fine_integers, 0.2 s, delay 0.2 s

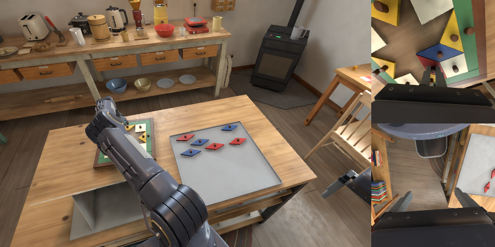R 377 3 398, 0 0 -100, 0 100 0, 110. L 8 834 48, 12 11 -99, -67 74 0, 12. Base. Head 62 46. Camera 9 72 802, 33 61 -72, 88 -47 0
37691,253,39826,6,-31407,11,11000,767,83377,4813,-10718,27953,859,1181,0,0,0,10774,8020

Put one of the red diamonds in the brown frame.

37694,251,39822,5,-31417,5,11000,786,83309,4725,-10719,27960,829,2680,-15,5,1,10773,8020
